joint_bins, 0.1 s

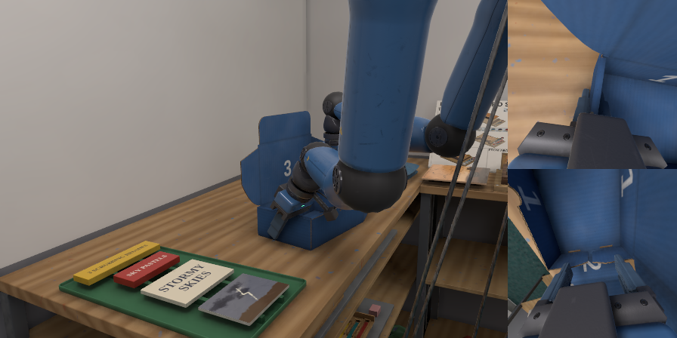R joints 5 13 92 0 -105 -103, 513 -256 86, 0 0 -100, 99 13 0, 80. L joints -38 6 85 -23 -68 48, 506 -14 25, 53 5 -85, 9 -100 -1, 14. Torso joints 781. Base. Camera -187 681 394, 73 -65 -21, -67 -74 -3

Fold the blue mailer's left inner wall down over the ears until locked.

130 129 140 130 117 131 209 128 128 127 128 128 128 29 128 128 128 128
